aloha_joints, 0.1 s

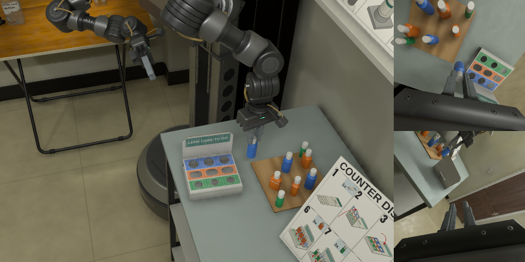R joints 62 8 -105 132 15 -54 -19, 305 181 1042, 27 93 -26, 35 16 92, 17. L joints 122 25 98 130 55 9 15, 206 584 1013, 0 0 -100, 99 -17 0, 17. Torso joints 769. Base. Camera 897 1197 1964, -43 -55 -71, -80 60 2
[2.132, 0.439, 1.711, 2.262, 0.957, 0.152, 0.262, 0.15, 1.081, 0.131, -1.839, 2.296, 0.267, -0.950, -0.328, 0.15, 0.769, 0.000, 0.000, 0.000]

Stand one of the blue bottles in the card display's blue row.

[2.103, 0.311, 1.800, 2.294, 0.951, 0.132, 0.387, 0.12, 1.080, 0.132, -1.838, 2.299, 0.268, -0.951, -0.331, 0.15, 0.769, 0.000, 0.000, 0.001]
